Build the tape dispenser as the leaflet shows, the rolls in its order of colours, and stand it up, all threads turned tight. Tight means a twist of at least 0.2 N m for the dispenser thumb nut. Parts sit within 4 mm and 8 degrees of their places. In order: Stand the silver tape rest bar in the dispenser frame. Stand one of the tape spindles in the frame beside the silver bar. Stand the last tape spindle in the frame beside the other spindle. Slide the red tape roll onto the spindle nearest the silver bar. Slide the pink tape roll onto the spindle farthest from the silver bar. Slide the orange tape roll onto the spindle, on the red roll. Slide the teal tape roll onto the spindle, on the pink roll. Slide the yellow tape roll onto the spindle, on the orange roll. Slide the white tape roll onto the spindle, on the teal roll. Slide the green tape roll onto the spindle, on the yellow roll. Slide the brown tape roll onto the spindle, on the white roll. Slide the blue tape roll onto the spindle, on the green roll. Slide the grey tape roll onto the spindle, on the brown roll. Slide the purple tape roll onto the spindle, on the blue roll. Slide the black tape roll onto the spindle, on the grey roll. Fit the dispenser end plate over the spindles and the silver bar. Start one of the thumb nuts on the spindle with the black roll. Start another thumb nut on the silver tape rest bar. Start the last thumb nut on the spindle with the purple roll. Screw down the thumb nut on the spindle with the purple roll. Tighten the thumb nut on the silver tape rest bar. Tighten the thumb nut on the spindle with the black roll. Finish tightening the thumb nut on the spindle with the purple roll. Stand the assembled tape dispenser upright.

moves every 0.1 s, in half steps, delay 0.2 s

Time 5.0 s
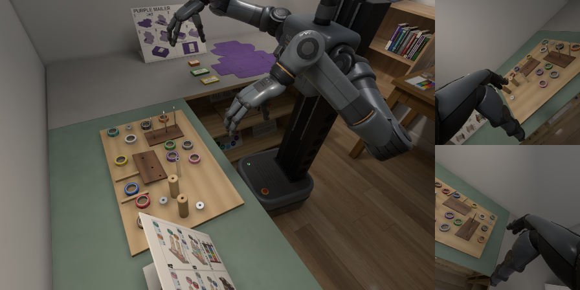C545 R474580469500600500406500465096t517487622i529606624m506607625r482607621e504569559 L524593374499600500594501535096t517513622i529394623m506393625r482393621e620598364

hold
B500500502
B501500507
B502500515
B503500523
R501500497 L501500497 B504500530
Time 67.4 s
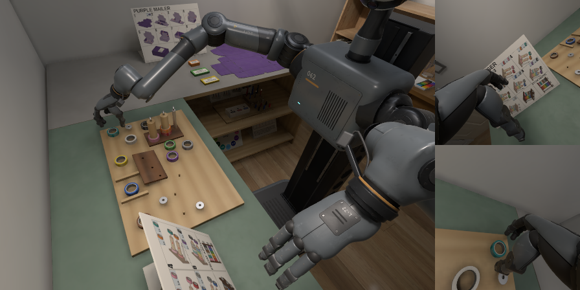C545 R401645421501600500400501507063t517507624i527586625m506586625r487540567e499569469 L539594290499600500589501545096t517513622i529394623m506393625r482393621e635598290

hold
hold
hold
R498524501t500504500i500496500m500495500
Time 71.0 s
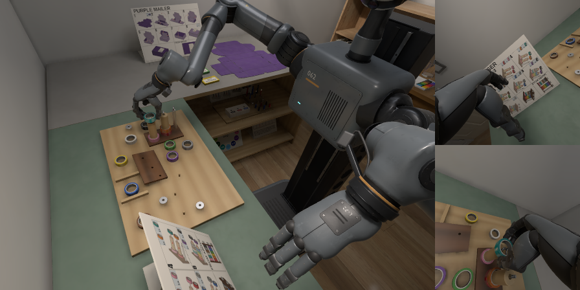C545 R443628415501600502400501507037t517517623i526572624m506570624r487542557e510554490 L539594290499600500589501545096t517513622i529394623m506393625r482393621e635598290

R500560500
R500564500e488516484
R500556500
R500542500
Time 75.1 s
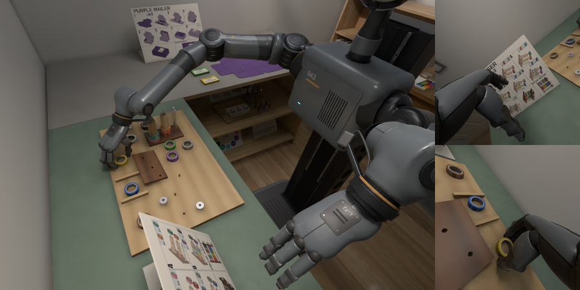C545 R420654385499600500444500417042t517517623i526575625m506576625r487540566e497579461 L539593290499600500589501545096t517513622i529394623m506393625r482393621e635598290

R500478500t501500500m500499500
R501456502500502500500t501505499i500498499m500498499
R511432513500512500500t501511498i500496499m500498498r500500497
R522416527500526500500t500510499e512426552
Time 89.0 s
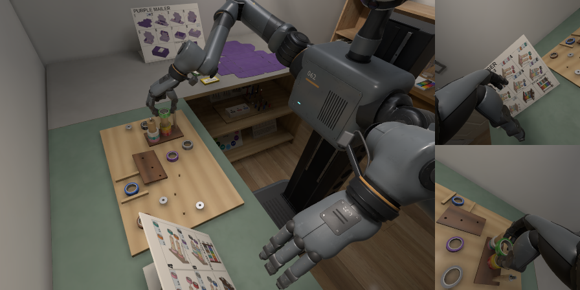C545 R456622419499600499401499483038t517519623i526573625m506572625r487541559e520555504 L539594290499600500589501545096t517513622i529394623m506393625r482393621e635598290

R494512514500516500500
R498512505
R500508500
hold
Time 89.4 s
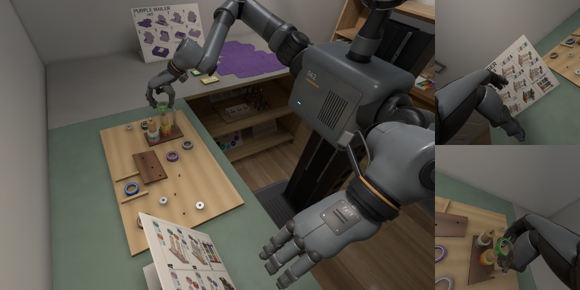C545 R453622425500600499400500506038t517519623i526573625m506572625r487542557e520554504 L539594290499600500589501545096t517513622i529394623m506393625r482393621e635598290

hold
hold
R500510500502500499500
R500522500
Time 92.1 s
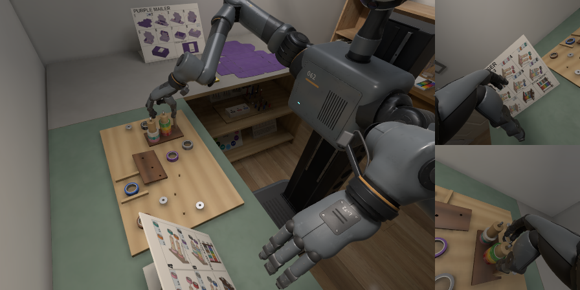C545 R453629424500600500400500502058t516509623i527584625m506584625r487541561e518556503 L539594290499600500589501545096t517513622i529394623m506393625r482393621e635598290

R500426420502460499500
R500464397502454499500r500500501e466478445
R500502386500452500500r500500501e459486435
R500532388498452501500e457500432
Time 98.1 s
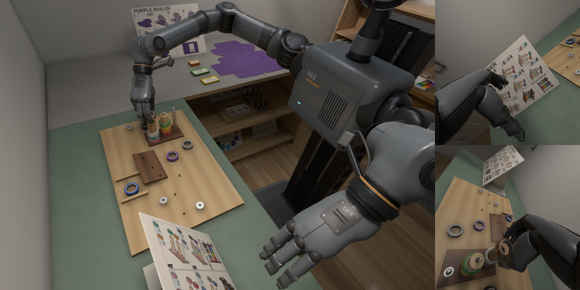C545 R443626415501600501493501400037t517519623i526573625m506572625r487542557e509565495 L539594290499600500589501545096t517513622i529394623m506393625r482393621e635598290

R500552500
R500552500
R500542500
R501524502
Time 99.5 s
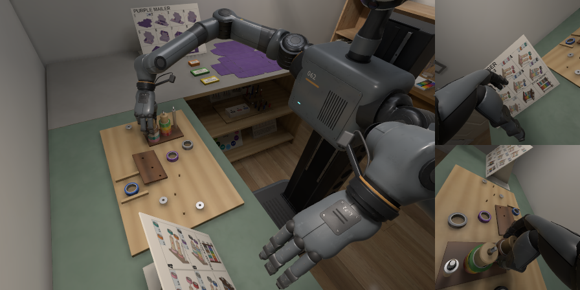C545 R443641415501600501493501400039t516517623i526574625m506573625r487542557e508571494 L539593290499600500589501545096t517513622i529394623m506393625r482393621e635598290

R499476498500504500500t500493500i501508500m500509500r500499503e502482499
R500454496500508500500t500491500i501510500m500511500r500499505
R500428487500518500500r500499505
R498414474500528500500r500499506
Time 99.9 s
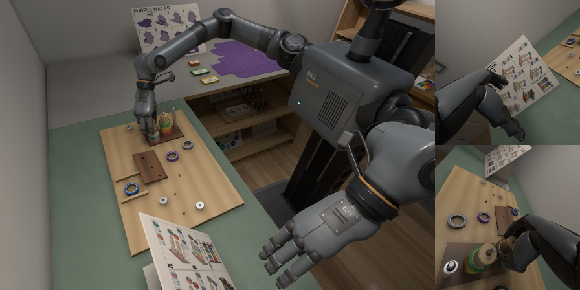C545 R443639415501600501492501400047t516514623i526578625m506578625r487542558e508569494 L539594290499600500589501545096t517513622i529394623m506393625r482393621e635598290

R495432445500542500500
R492466417500556500500r500500503
R491506404500560500500
R491536402501562502500r500500501
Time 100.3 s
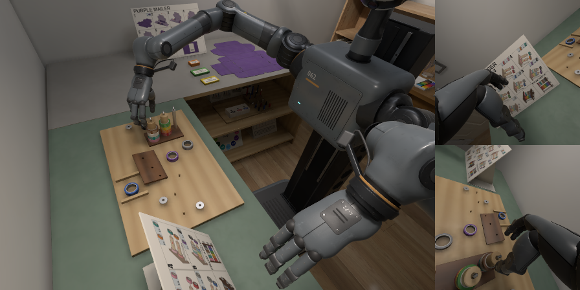C545 R442623408501600501471501404062t516507623i527585625m506586625r487540565e509563494 L539593290499600500589501545096t517513622i529394623m506393625r482393621e635598290

R493554405499562503500
R493560405499562503500e467520416
R494562407499562503500
R491560406499562503500
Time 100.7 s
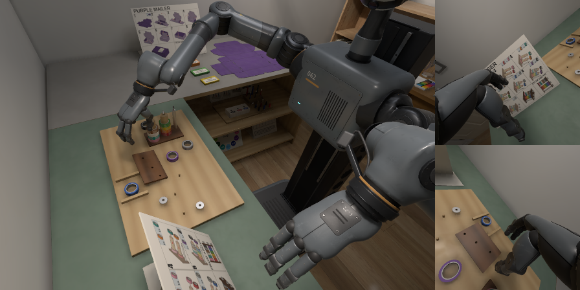C545 R440628387501600501431501428062t516507623i527586625m506586625r487540566e503563481 L539594290499600500589501545096t517513622i529394623m506393625r482393621e635598290

R492556408501560502500
R491548411501558502500
R493532428502546504500
R498518447502532504500
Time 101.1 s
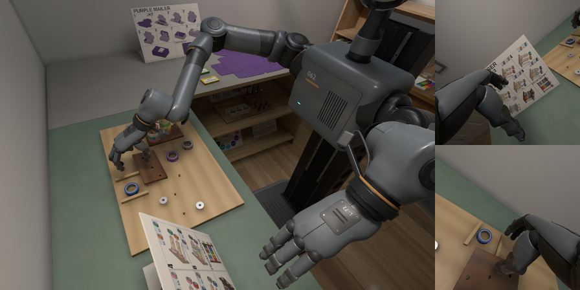C545 R439641367501600500406501466062t516507623i527586625m506586625r487540566e497571457 L539593290499600500589501545096t517513622i529394623m506393625r482393621e635598290

R500506473501518502500
hold
hold
hold
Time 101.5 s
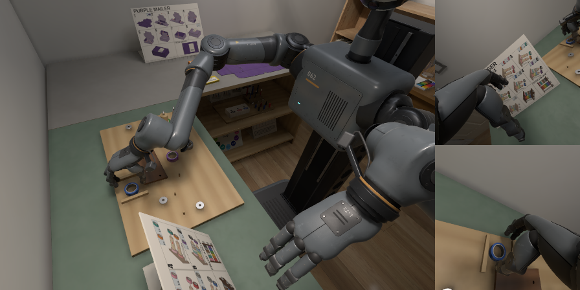C545 R438645355500600501400500492062t516507623i527586625m506586625r487540566e499577439 L539594290499600500589501545096t517513622i529394623m506393625r482393621e635598290

R500502500
hold
R500514500t501506500i499495500m500495500
R501536502e502512495
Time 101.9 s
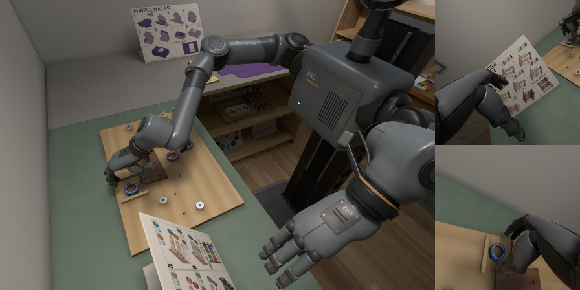C545 R437645355500600501400500492062t516507623i527586625m506586625r487540566e499577439 L539593290499600500589501545096t517513622i529394623m506393625r482393621e635598290

R501546502i500495500m500495500e504514494
R500536500t500505500i500495500m500495500
R500522500t500504500i500495500m500495500
Rt500504500i500495500m500495500
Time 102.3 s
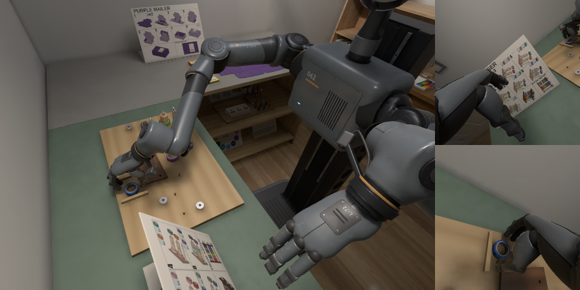C545 R438652355500600501400500492052t517512623i527581625m506581625r487540566e500579438 L539594290499600500589501545096t517513622i529394623m506393625r482393621e635599290

Rt500504500i500495500m500494500
R500500500t500504500i500495500m500494500
Rt500504500i500495500m500494500
Rt500499500i500501500m500494500
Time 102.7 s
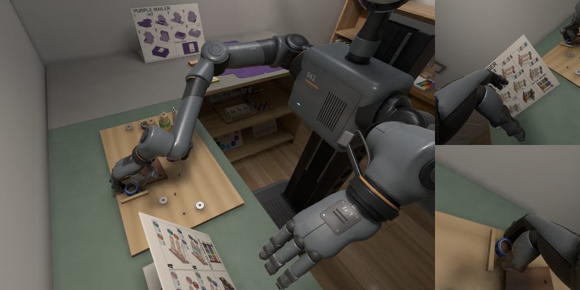C545 R438654355500600501400500492042t517517623i526575625m506575625r487540566e500581437 L539593290499600500589501545096t517513622i529394623m506393625r482393621e635599290

R500488500t500503500i500499500m500498499
R500468500t501508499i500497499m500497498r500500498
R504448518t501513498i500495499m500497498r500500497
R514438551500502500500t500509499i500496499m500497499
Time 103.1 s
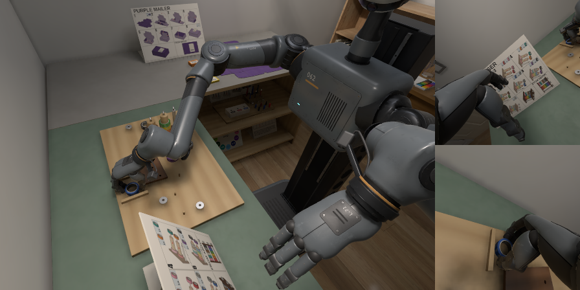C545 R438654355500600501400500492040t517516624i526574625m506571625r487540566e500580438 L539594290499600500589501545096t517513622i529394623m506393625r482393621e635599290

R518438581500506500500t500509499i500495500m500496499r500500497
R520444595500506500500t500510499m500495499r500500497e495452598
R520448599500506500500t501512498i500494499m500494498e504454603
R523452600499506498500r500500497e512460597
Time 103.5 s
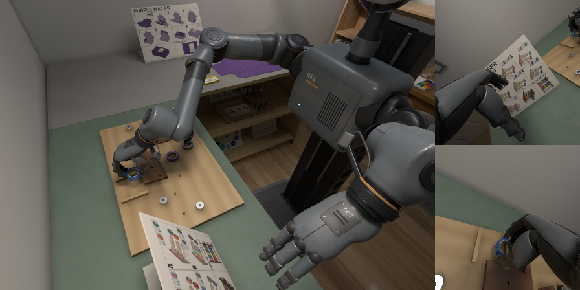C545 R440641364499600500400499494038t517518623i526573625m506571625r487540563e498573450 L539594290499600500589501545096t517513622i529394623m506393625r482393621e635599290

R524456602501506497500e521466597
R522458603501506497500r500501497e528468593
R523460605502506499500
R524464607502506499500
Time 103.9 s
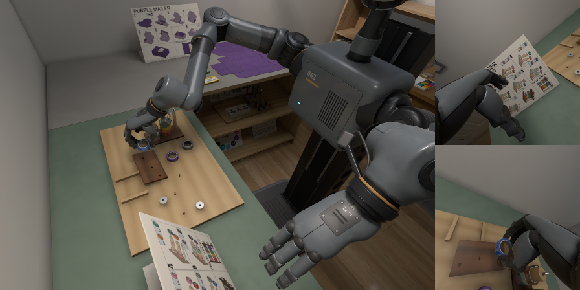C545 R445631386499600500400499498037t517518623i526573625m506571624r487540560e500564472 L539594290499600500589500545096t517513622i529394623m506393625r482393621e635598290

R524468607501506497500m500494499r500501499
R523476605501506497500
R521486592502506499500
R516498568502504499500
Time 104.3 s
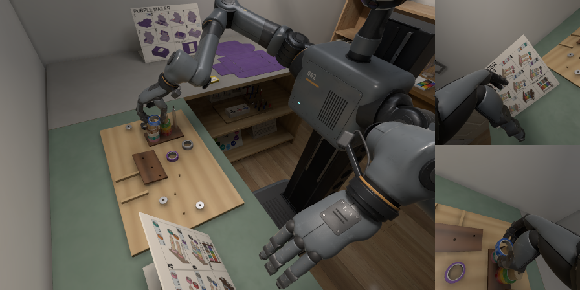C545 R450623409499600500400499503037t517518623i526573625m506571624r487541558e510559493 L539594290499600500589501545096t517513622i529394623m506393625r482393621e635598290

R510506542
R504510518
R500510504502502499500
hold
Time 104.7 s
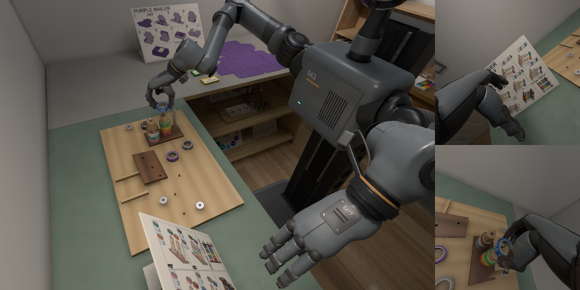C545 R453621424499600500400499506037t517518623i526573625m506571625r487542557e519558505 L539593290499600500589501545096t517513622i529394623m506393625r482393621e635598290

hold
hold
R500510500497500499500
R498522501495500498500
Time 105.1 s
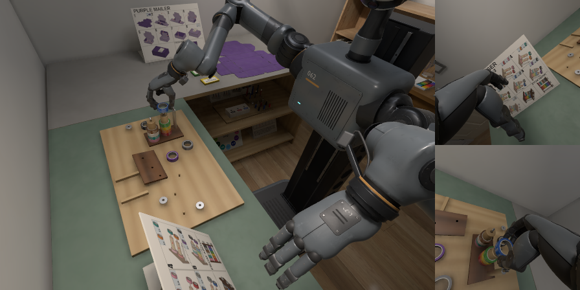C545 R453623425500600501400500506037t517518623i526573625m506571625r487542557e519559505 L539594290499600500589501545096t517513622i529394623m506393625r482393621e635598290

R498530501
R500536500
R500538500
R500538500
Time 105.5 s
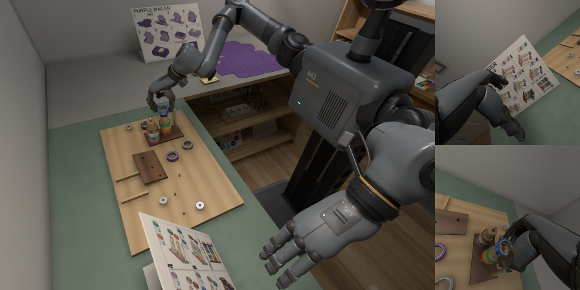C545 R453627425501600498400501506037t517518623i526573625m506571625r487542557e519560505 L539593290499600500589501545096t517513622i529394623m506393625r482393621e635598290

R500534500
R501528502498500501500e496504497
R500516500e499498498
R500504500
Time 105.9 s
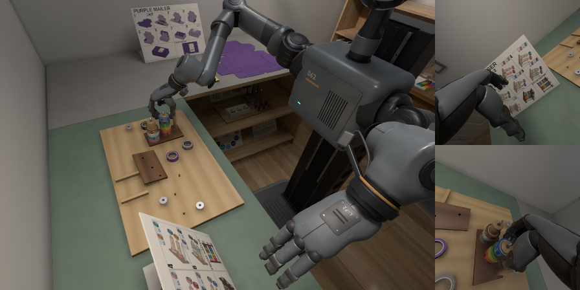C545 R453635425501600498400501506037t517518623i526573625m506571625r487542557e517562504 L539594290499600500589501545096t517513622i529394623m506393625r482393621e635598290

hold
hold
Rt501509499i500495500m500495499r500501499
R500502500t500503500i500498500m500498500r500501500
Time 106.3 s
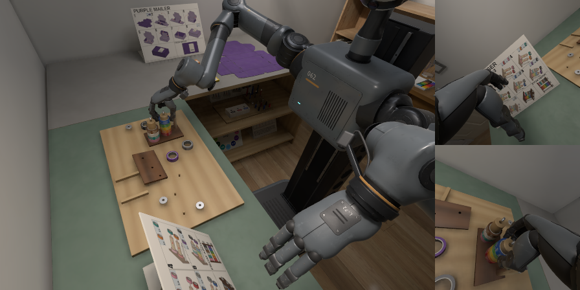C545 R453637425500600498400500506037t517518623i526573625m506571625r487542557e517562504 L539594290499600500589501545096t517513622i529394623m506393625r482393621e635598290

Rt500499500i500501500m500501500r500499500
R500500500t500499500r500499501
R500498500t500499500i500502500m500502500
R500494500t500498500i500503500m500503500
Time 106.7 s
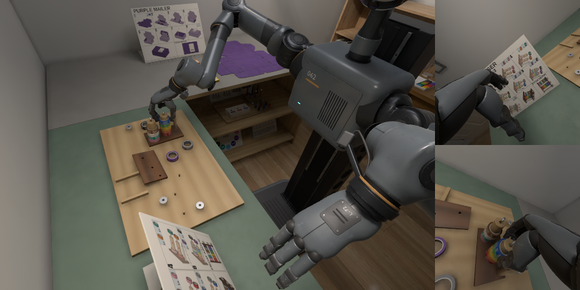C545 R453637425500600498400500506040t517517624i526574625m506572625r487542557e517562504 L539593290499600500589501545096t517513622i529394623m506393625r482393621e635598290

R502476499500496500500t500495500i501506500m500508500r500500501
R502454499500492500500t500490500i501511500m500513500r500499505
R507426496500484500500t500493500i501509500r500499505
R517414489502474499500m500506499r500499506
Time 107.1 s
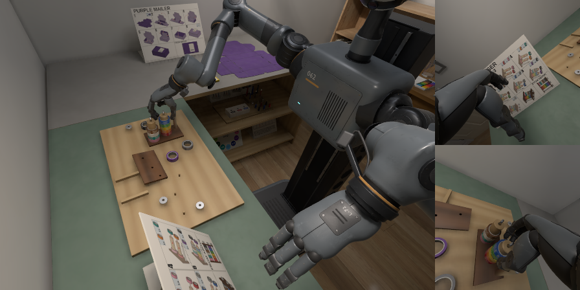C545 R453634425500600498400500504048t516513624i526578625m506578625r487542558e518561504 L539594290499600500589501545096t517513622i529394623m506393625r482393621e635598290

R537452475503460501500r500499505
R553508463503448501500
R557556458500444500500r500500502
R553582463500446500500
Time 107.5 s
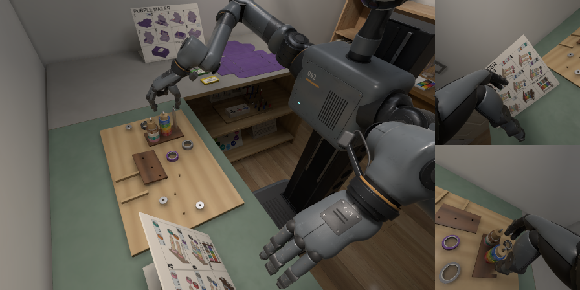C545 R459621421500600499402500480062t516508624i527586625m506586624r487540565e523558508 L539593290499600500589501545096t517513622i529394623m506393625r482393621e635598290

R554590464500448500500
R554586464500448500500e484516490
R547562468500456500500
R535534476500468500500
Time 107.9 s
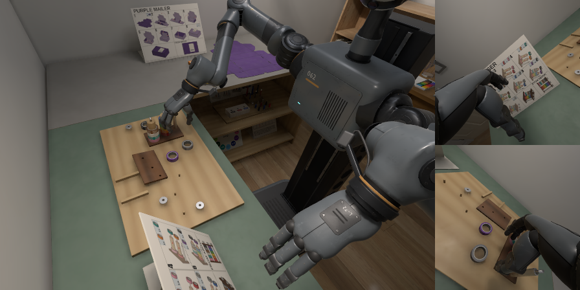C545 R471638412500600500418500442062t516508624i527586625m506586624r487540567e522562508 L539593290499600500589501545096t517513622i529394623m506393625r482393621e635598290

R521516488500484500500
R507506496
hold
hold
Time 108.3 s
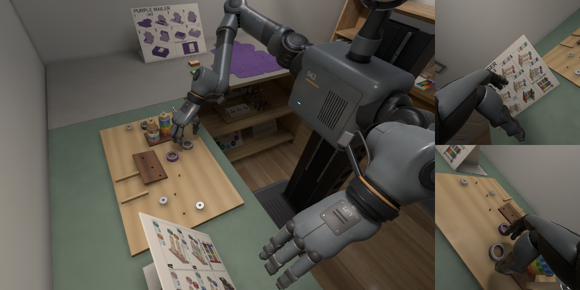C545 R477645408500600501431500428062t516508624i527586625m506586624r487540567e519563507 L539594290499600500589501545096t517513622i529394623m506393625r482393621e635598290

R500524500t500503500i500498500m500497500
R500544500499500498500t500505500i500496500m500495500
R500544500i500496500
R498530501t500504500i500495500m500495500
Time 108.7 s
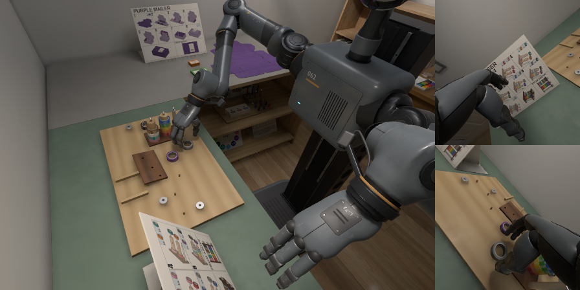C545 R478649408500600500431500428060t516509624i527585625m506585624r487540567e519564506 L539593290499600500589501545096t517513622i529394623m506393625r482393621e635598290

R500516500t500504500i500495500m500495500
Rt500504500i500495500m500495500
Rt500504500i500495500m500495500
Rt500504500i500495500m500495500
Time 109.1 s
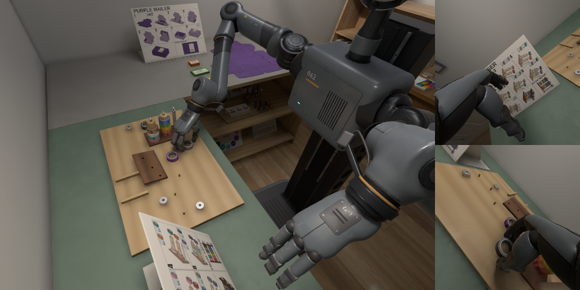C545 R478654408501600500431500427048t516514624i526579625m506579624r487540567e517567505 L539593290499600500589501545096t517513622i529394623m506393625r482393621e635598290

Rt500504500i499494500m500495500
R500494500t500504500i499494500m500495500
R500474500t500501500i500499500m500499500
R495450503500496500500t501506499i500498499m500499499r500500499
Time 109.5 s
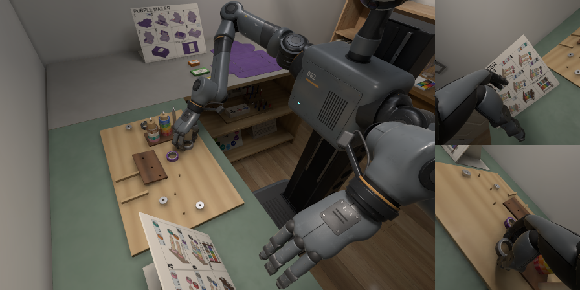C545 R478654408501600500431500428040t516517624i526573625m506573625r487540567e517567505 L539594290499600500589501545096t517513622i529394623m506393625r482393621e635598290

R474432506500482500500t501512498i500496499m500497499r500500497
R447422511500466500500t501513498i500495499m500496499
R433424513500460500500t501512498i499493499m500494499r500500497
R430430512500458500500m500493498r500500497
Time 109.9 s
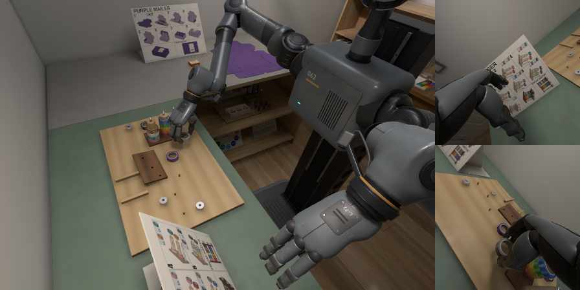C545 R473643409500600500438500421038t517519623i526573625m506573624r487540565e520563507 L539593290499600500589501545096t517513622i529394623m506393625r482393621e635598290

R428436513500456500500r500500497
R422438514502452499500r500500497
R422446514502452499500
R432466511500458500500t501512498r500501497
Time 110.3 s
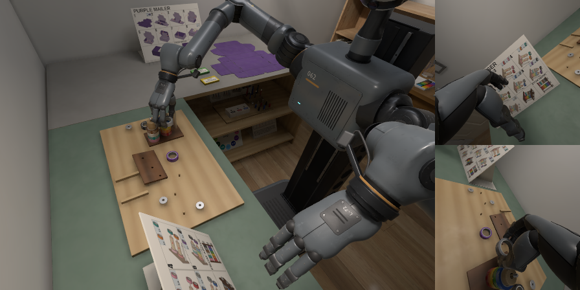C545 R457627413500600500466500406037t516519623i526573625m506572624r487540561e519558504 L539593290499600500589501545096t517513622i529394623m506393625r482393621e635598290

R449490510500470500500e468508458
R473504504500484500500
R492508502r500501498
hold
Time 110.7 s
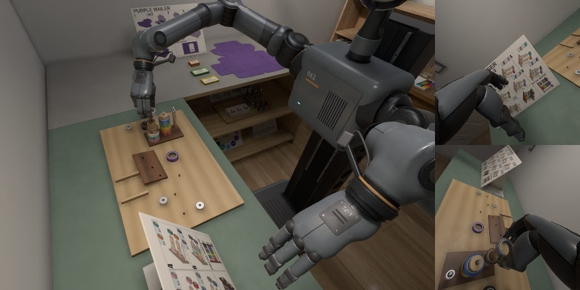C545 R443622415500600501493501400037t516519623i526573625m506572624r487541558e511559494 L539594290499600500589501545096t517513622i529394623m506393625r482393621e635598290

hold
hold
R500502500
R502512499
R502524499
